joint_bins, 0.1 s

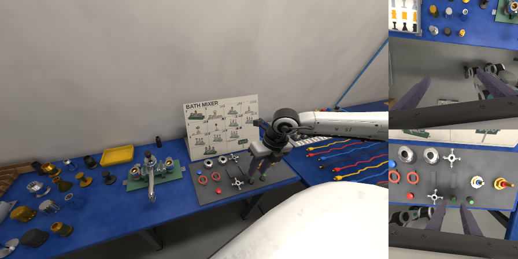R joints 65 100 -82 131 -98 74 -129, 274 -415 98, 0 0 -100, -33 -94 -1, 38. L joints 110 81 -81 122 -70 112 -134, 319 360 312, 0 0 -100, 0 -100 0, 128. Torso joints 377. Base. Head -30 40. Camera 143 -42 576, 66 -38 -64, -50 -87 0

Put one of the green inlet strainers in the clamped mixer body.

127 127 127 127 126 126 128 77 128 128 128 128 128 128 128 255 128 128 128 128 128 128
